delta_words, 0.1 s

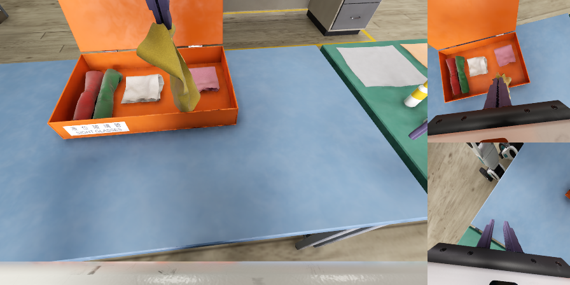R 358 264 192, 0 100 0, -55 0 83, 27. L -96 180 415, 0 94 35, 100 0 1, 3. Base. Head 0 55. Camera 461, 0 82 57, 100 0 0

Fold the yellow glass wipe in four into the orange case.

R right 0 L left 1 up 33 near 3 tipaway 2 close 3 B500500500
